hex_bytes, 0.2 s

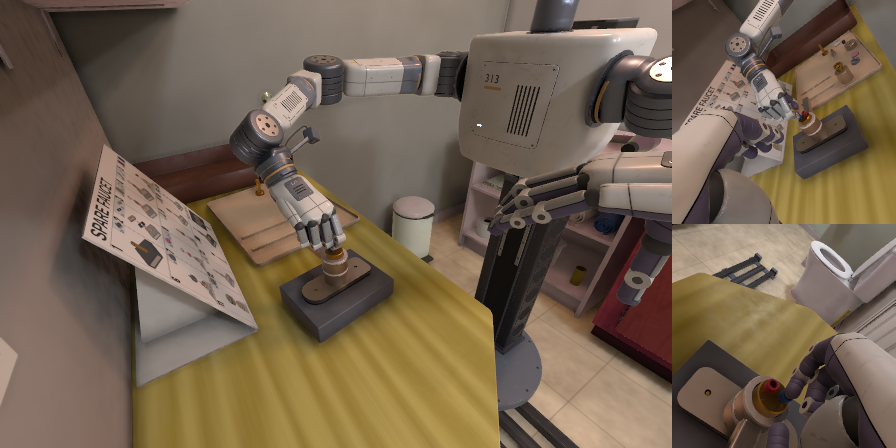R -42 335 453, 11 99 0, 67 -7 -74, 11, tips 18 28 106, 18 65 106, 6 43 74, -10 40 66, -21 39 59. L 211 196 237, -23 95 22, 68 31 -67, 96, tips 15 12 123, 21 -106 124, 4 -106 125, -13 -107 122, -28 -104 102. Base. Camera 1314, -3 54 84, 100 6 0

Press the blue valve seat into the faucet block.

7F87F982D800800800DFB800800800800800800800800800800800800800800800800800800800800800000800800800800800800800800800800800800800800800800800800
